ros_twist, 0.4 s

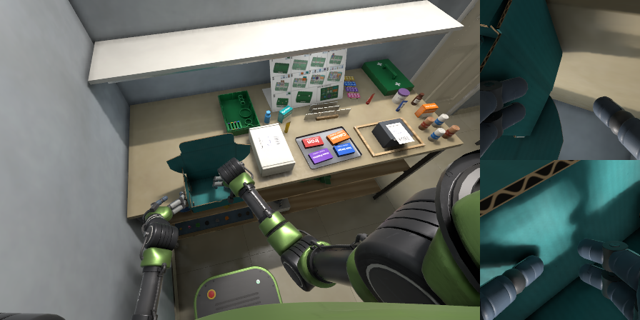R 515 -33 829, 35 43 -83, 19 84 51, 28, tips 0 -22 145, 12 22 146, -12 23 147. L 470 159 903, 74 -34 -58, 23 94 -26, 54, tips 0 36 146, 12 -34 146, -12 -35 147. Base. Head -13 58. Camera 93 -14 1707, 51 -12 -85, -23 -97 0

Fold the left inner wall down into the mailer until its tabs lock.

right_twist: {linear: {x: 0.000, y: 0.000, z: 0.000}, angular: {x: 0.00, y: 0.00, z: 0.00}}
right_gripper: {position: 0.055}
right_thumb: {thumb_x: 0.000, thumb_y: 0.000, thumb_z: 0.000}
right_index: {index_x: 0.000, index_y: 0.000, index_z: 0.000}
right_middle: {middle_x: 0.000, middle_y: 0.000, middle_z: 0.000}
left_twist: {linear: {x: 0.045, y: -0.094, z: -0.025}, angular: {x: 0.03, y: 0.64, z: 0.14}}
left_gripper: {position: 0.054}
left_thumb: {thumb_x: 0.000, thumb_y: 0.000, thumb_z: 0.000}
left_index: {index_x: 0.000, index_y: -0.003, index_z: 0.000}
left_middle: {middle_x: 0.000, middle_y: 0.003, middle_z: 0.000}
cmd_vel: {linear: {x: 0.000, y: 0.000}, angular: {z: 0.000}}
head: {pan: 0.00, tilt: 0.00}
